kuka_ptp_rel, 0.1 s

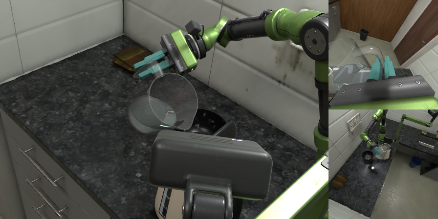R joints -14 15 -28 109 57 92 -4, 448 122 300, 35 88 -31, 81 -12 57, 13. Camera -109 654 830, 51 -57 -64, -70 -71 7

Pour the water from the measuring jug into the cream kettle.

PTP_REL {A1 -0.60, A2 -2.32, A3 0.06, A4 1.58, A5 1.01, A6 -2.10, A7 -1.48}
GRIP(0.0)
